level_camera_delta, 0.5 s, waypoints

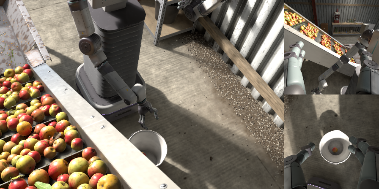R 238 1771 1015, 43 82 -38, -72 6 -69, 81, tips 0 -50 146, 12 49 147, -12 49 147. L 247 991 1242, -91 13 -40, -40 4 92, 126, tips 0 75 145, 12 -74 147, -12 -74 147. Camera 2358, 8 82 56, 99 -10 0

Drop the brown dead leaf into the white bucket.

R498501500500500500501t500499500i500500500m500500500 L500500500500500500500
